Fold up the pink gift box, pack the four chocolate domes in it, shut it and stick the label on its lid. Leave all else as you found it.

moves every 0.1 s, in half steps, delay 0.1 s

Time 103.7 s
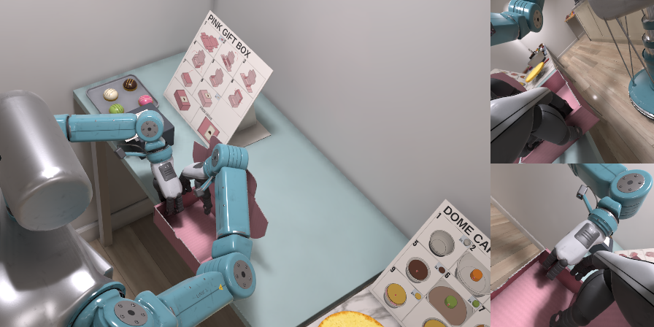C548 R503810493507599488438514577075t515502624i521592625m504592625e520770412 L485822494500600500439500579004t515460624i522441625m504441625e403774504

Lt501495498
Lt501494498i499503499
Lm501504498
R509518489492508494500 Lt501489496i499507498m501506498
R512504479494518495500 Lt502480492i499513496m501509496
R526498467498534496500 L512500501t503476489i499515494m500510495
R546496457504550501500 L532500502
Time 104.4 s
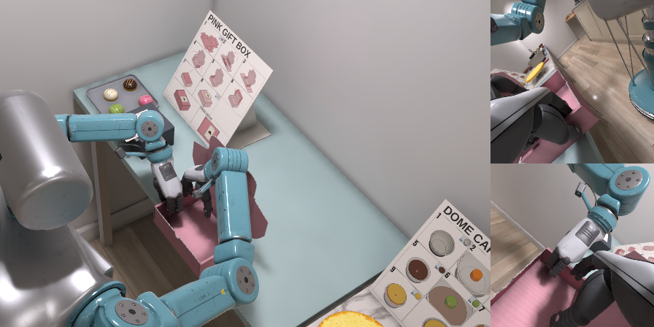C548 R504810490506599486445515582076t515502624i521593626m504592625e522771410 L485822495500600500439500579001t515459624i521443625m504442625e403774504

R563498448508560503500i501499500 L549500502500502500500
R570504445509564505500i501500500 L553500503m501509496
R569510447509562505500 L553500503500502500500
R569518447508560506500 L554500506500502500500
R558532454506546505500 L543500503
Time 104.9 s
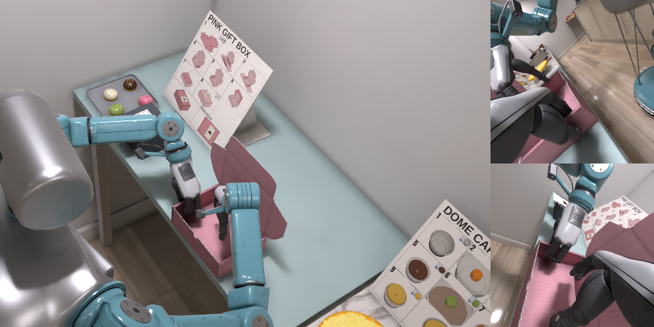C548 R520811477496600493495507600075t515502624i521592626m504592625e530780389 L497822495500600499440501580001t515458624i520443625m504442625e416772501

R540552465505526504500
R520564477 L504500501
R513566483
R510558487
R505546491
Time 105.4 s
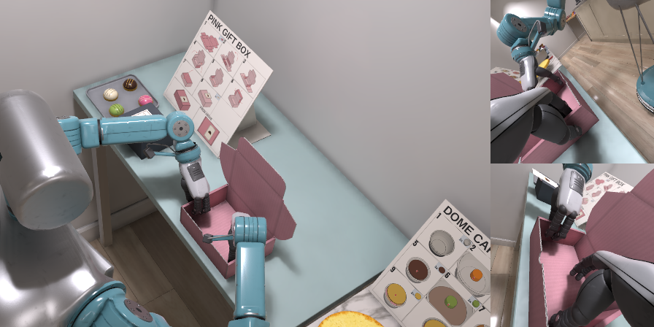C548 R528825469493600497511504599075t515502624i521592626m504592625e529786376 L501822496500600499440501580001t515458624i520443625m504442625e422769498

R499528494
L500500500
R499522494
R499522494m499501502
Rm499501503
